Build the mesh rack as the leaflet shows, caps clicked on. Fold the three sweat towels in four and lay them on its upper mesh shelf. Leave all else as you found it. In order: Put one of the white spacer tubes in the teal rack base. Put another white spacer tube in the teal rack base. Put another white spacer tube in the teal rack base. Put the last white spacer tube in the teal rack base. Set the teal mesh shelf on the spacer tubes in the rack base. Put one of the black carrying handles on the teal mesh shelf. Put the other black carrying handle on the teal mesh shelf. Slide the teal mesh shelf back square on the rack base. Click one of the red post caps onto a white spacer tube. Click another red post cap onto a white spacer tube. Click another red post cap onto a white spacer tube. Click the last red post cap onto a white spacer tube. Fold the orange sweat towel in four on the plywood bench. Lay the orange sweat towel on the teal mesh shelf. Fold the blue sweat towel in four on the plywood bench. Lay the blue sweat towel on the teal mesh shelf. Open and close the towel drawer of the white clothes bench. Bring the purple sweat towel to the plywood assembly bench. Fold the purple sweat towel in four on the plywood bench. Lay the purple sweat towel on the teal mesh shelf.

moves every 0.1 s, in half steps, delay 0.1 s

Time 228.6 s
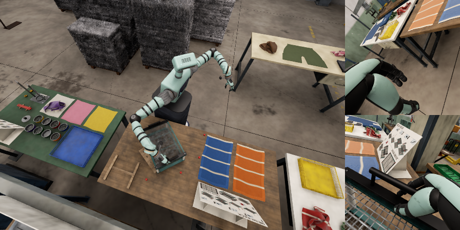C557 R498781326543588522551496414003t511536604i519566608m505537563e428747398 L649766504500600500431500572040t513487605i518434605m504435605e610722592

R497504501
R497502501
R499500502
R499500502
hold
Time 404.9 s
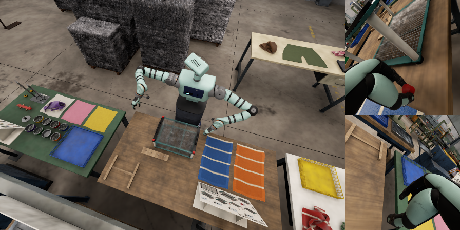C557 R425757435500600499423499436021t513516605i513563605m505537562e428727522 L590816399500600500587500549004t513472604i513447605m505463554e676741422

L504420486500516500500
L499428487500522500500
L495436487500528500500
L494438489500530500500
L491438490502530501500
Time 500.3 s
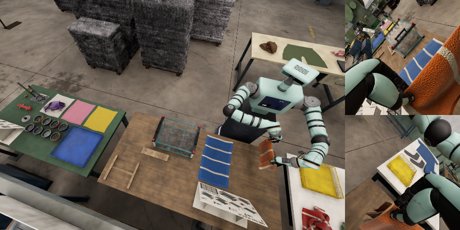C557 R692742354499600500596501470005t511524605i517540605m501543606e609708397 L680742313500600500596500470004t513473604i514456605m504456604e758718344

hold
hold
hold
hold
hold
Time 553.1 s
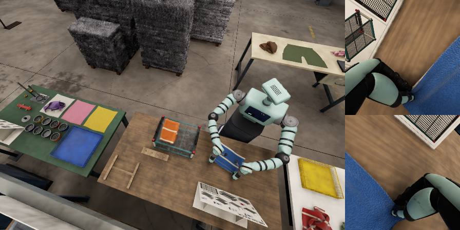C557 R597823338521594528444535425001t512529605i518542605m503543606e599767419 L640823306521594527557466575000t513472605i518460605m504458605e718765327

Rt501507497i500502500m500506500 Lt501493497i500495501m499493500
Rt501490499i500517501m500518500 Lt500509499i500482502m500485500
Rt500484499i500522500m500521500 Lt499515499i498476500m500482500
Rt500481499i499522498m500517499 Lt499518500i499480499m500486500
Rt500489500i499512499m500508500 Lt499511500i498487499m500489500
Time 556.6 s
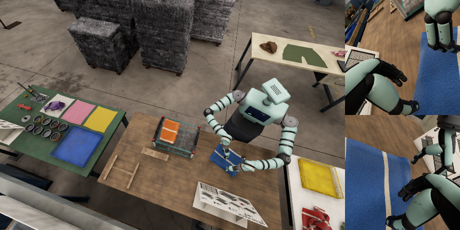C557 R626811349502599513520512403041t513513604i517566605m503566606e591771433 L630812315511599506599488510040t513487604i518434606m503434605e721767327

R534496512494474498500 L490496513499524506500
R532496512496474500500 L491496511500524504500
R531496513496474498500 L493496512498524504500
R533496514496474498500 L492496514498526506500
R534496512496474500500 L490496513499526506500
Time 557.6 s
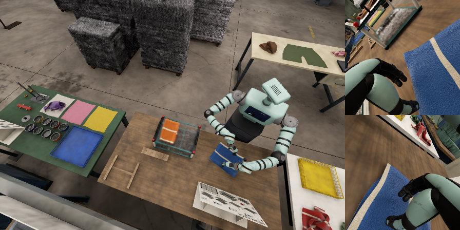C557 R644811355500600504566503425041t513513604i517566605m503566606e593777433 L624811321503600500593497463040t513487604i518434606m503434605e713769331

R524514510496480500500 L493514510498520504500
R518526508498486499500 L496526509499514502500
R511526505498492499500 L499526506499508502500
R506518502 L501518503
R503508503
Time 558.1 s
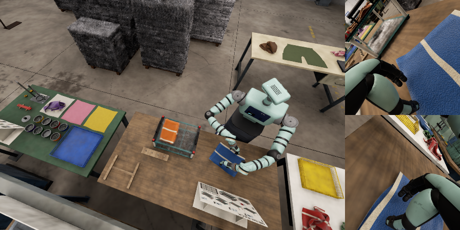C557 R649816357500600500577500437041t513513604i517566605m503566606e595781433 L622817323500600500586500448040t513487604i518434606m503434605e708772335

L504500502
hold
hold
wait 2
R502500501 L503498503
R502502501 L503502503500502500500
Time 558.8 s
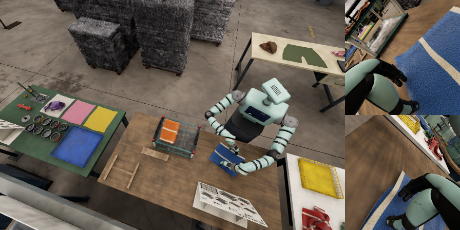C557 R649818357500600500577500437041t513513604i517566605m503566606e596782433 L622818323500600500586500448040t513487604i518434606m503434605e708772335

R504506502 L503506503500504500500
R504510502500502500500 L502508505500506500500
R501512503 L502510505500506500500
R501512503500502500500 L502510505500506500500
R504512502 L501510507500506500500
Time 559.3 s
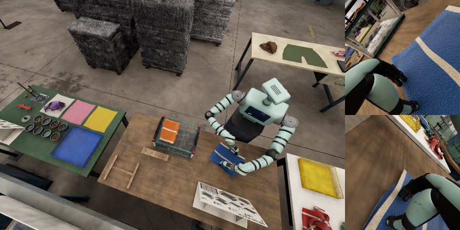C557 R650821357500600500577500436041t513513604i517566605m503566606e596784434 L622821324500600500583500445040t513487604i518434606m503434605e707773337

R504512502500502500500 L502510505500506500500
R501510503 L503508503500506500500
R502506501500502500500 L502506505
R502504501 L502504505498502499500
L503502503498502499500
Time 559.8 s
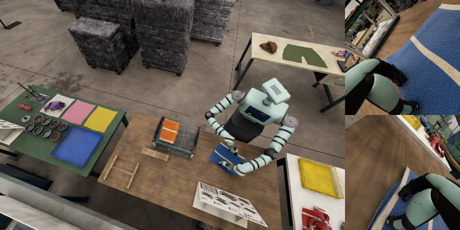C557 R650824357500600500576500435041t513513604i517566605m503566606e597786434 L621824325500600500580500441040t513487604i518434606m503435605e705774339

R501502503m500500499 L504500502500502500500
L504500502
Lm500499500
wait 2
Ri501500500m500499501 L504502502t500499501
R502502501
Rt501501500 Lm500499501
Rt501501500i500501500 Li501500499
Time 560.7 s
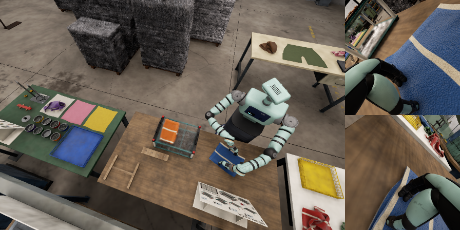C557 R650825357500600500576500435040t512512604i518565605m503565605e597786435 L621824325500600500580500440040t513487605i518435606m503435605e704774339

hold
L504504502
Lt500500499m500498500
L504502502
hold
Li500500501m500498501
hold
Rt502502500
Rm501500500
Ri500502501
Rt501503500i500498500m500497500 Lt500497500i500503500m500502500
Rt500505500i500495500m500495500 Lt500495500i500505500m500505500
Ri500495500 Li500505500
Rt500505500i500495500m500495500 L504504502i500505500m500505500
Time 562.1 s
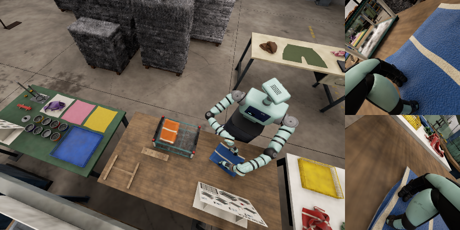C557 R650824357500600500576500435037t513514604i518564605m504564605e597786434 L621825325500600500580500440037t513486604i518436605m503436605e704774339

Ri500495500m500495500 Lt500496500i500505500m500505500
Rt500505500i500494500m500495500 Lt500496500i500506500m500505500
Ri500494500m500495500 L504502500t500496500i500506500m500505500
Rt500505500i500494500m500495500 Lt500495500i500506500m500505500
Rt500506500i500493500m500495500 Li500507499m500505500
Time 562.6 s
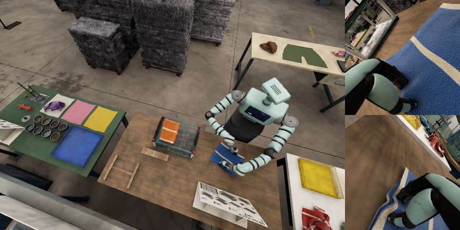C557 R650824357500600500576500435028t513518605i518557606m504558605e597786434 L621824325500600500580500440028t512483604i518442606m504442605e704774339

Rt500506500i500493500m500495500 L504504500t500495500i500508499m500505500
Rt500507500i500493500m500494500 Lt500494500i500508499m500505500
Rt501507499i500492499m500494499 Lm500505500
Rt501508499i500492499m500494499 Lt500493500i500506500m500505500
Rt501507500i500492499m500494500 Lt500492500i500506500m500505500
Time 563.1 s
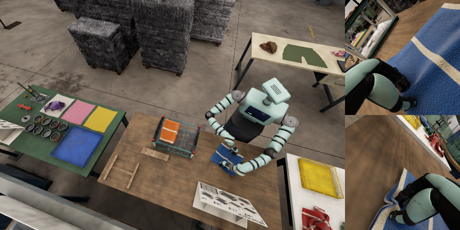C557 R650824357500600500576500435015t512523605i518549606m504552606e597786434 L622824325500600500580500440019t512480605i518448606m504449605e704774339

Ri500493499 Lt500492500i500507500m500505500
Rt501502500i500492498m500495500 Lt500496499i500508499m500506500
Rt501501499i499493498m500494499 L504504502i500509498m500506500
R501502503m500493499 Li500509497m500506499
Rt501506499i499497499m500498499 L504502500m500507499
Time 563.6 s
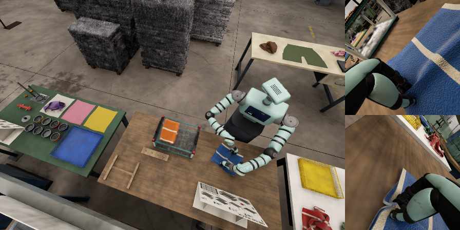C557 R650824357500600500576500435008t512524606i519543606m504546606e597786434 L621824325500600500580500440010t512478605i518455606m504455606e704774339

Rt502515497i499493498m500497498 L504502500t501491498i499503499m500502498
Rt503522493i499488495m500495496 Lt501484496i498506498m500504498
Rt504527490i498485493m500493496 Lt502477492i498510495m500505496
Lt502477492i498512495m500506497
L503504499t503477492i499512494m501506497
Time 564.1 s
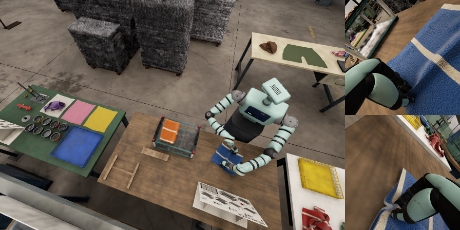C557 R650824357500600500576500435004t511526605i515541605m503544604e597786434 L621824325500600500580500439002t512474605i517460605m503459605e704774339

R502502501
R502504501m501494497 L504502502t502476491i497513494m501507497
hold
R502502501
Lt502476491
Lm500507497
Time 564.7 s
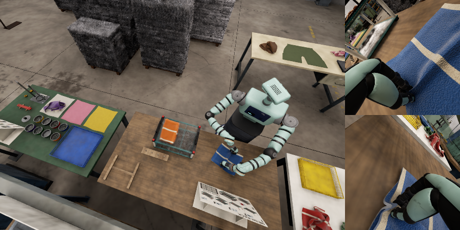C557 R650824357500600500576500434003t512527605i518541605m503544605e597786434 L621825325500600499580500440001t513474605i519461605m504460605e704774339

hold
Lt502475491
L504504500i497514493
Lm502507497
hold
hold
Lm502507496
hold
L503502499
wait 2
R504492502 L504492502
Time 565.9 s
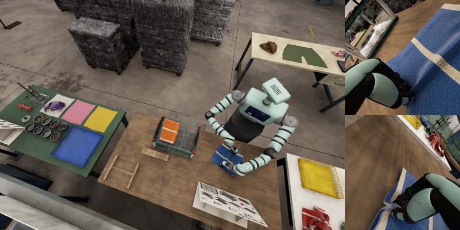C557 R650824357500600500576500434003t512527605i518541605m503544605e597786434 L621824325500600499580500439000t512473605i518460605m502461605e704774339

R504480502 L504480502
R504464502 L506464502
R505448504 L507448503
R504440506 L507438505
R505438504500498500500 L505436504
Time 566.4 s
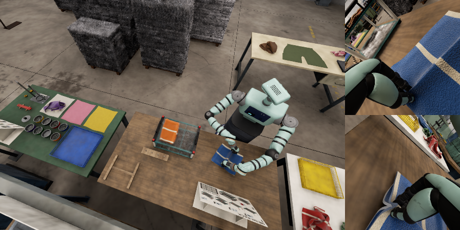C557 R650818357500600500576500434003t512527605i518541605m503544605e595782433 L622818325500600499580500440000t512473605i518460605m502461605e706772336

R505438504 L505438504
R504438506 L507438505
R505438509500498500500 L508438508502498501500
R508440512 L510440511
R511440516500498500500 L514440513
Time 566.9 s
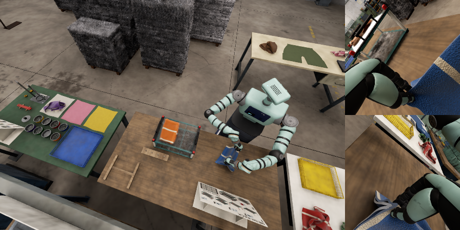C557 R651801358500600500576500436003t512527605i518541605m503544605e592771431 L623801326500600500580500440000t512473605i518460605m502461605e709765332

R512442518 L514440517
R511442520500498500500 L515442520500498500500
R512444523501496498500 L515444520
R512444523e494472498 L515442520
R512442523500498500500e497470497 L517442521501498498500
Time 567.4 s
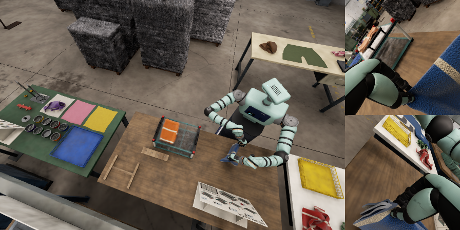C557 R654785363500600500578500437003t512527605i518541605m503544605e589760430 L626785330499600500581500441000t512473605i518460605m502461605e713759329

R512442523500496500500 L517444521
R512444523 L518444519
R511454520 L514452517502498501500
R509462515502498501500 L512460514
R506472511 L509472510500500500500
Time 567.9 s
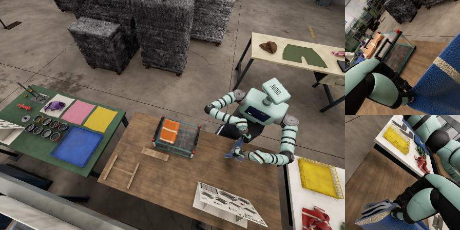C557 R657771369500600500579500439003t512527605i518541605m503544605e588750430 L631771335500600500582500443000t512473605i518460605m502461605e716752326

R506482507 L506482507
R503490503 L503490503
hold
hold
hold
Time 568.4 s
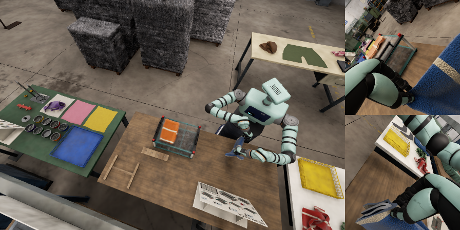C557 R657767370500600500579500439003t512527605i518541605m503544605e588747429 L632767336500600500582500443000t512473605i518460605m502461605e717749326

hold
hold
hold
R503494503 L503494503
R503484503e501478507 L503482503e501480503
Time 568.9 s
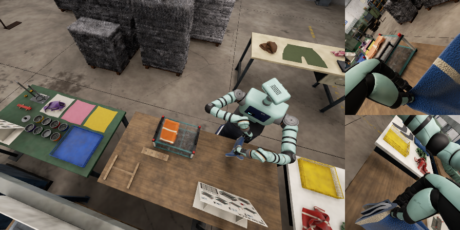C557 R657767370500600500579500439003t512527605i518541605m503544605e588747429 L632767336500600500582500443000t512473605i518460605m502461605e717749326

R503468503497500501500e503450514 L503464503e502462510
R504452506e505436518 L505450504499500502500e500452515
R504444506e508434517 L504444506e497450518
R503452503e510444513 L503452503e494454519
R500460500e509452510 L500460500e494458519
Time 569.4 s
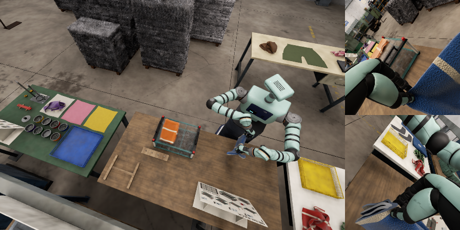C557 R658757371499600499579500439003t512527605i518541605m503544605e589733433 L632756337499600500582501442000t512473605i518460605m502461605e717739328

R499460497e509454510 L501462498e495460517
R500462500e509456508 L501462498e495460517
R502460501e509456508 L500460500e493460517
R502462501e508458508 L501462503e493464517
R500474500e508466508 L502474501e493472517
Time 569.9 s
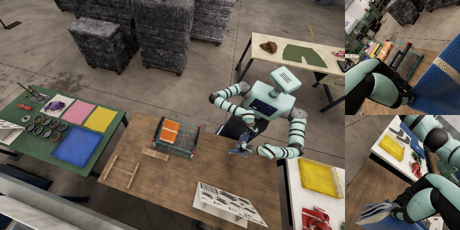C557 R658746371500600500579500439003t512527605i518541605m503544605e591719436 L632745336499600500582501442000t512473605i518460605m502461605e717727332

R500488500501500498500e506484502 L502492501
hold
hold
hold
L502494501
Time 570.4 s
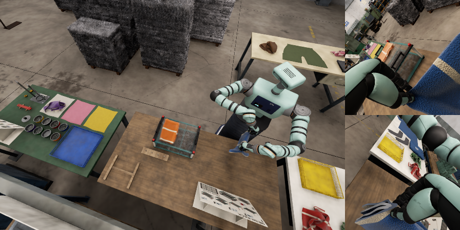C557 R657743370500600500579500439003t512527605i518541605m503544605e592714437 L632743336499600500582500443000t512473605i518460605m502461605e716724334

hold
hold
hold
L502496501501500498500
R502498501 L502496501
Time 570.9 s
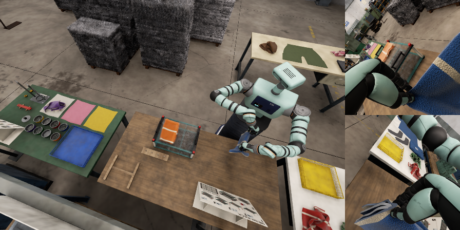C557 R657743371500600500579500439003t512527605i518541605m503544605e592714437 L632743336499600500582500443000t512473605i518460605m502461605e716724334

hold
hold
hold
hold
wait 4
B500499500
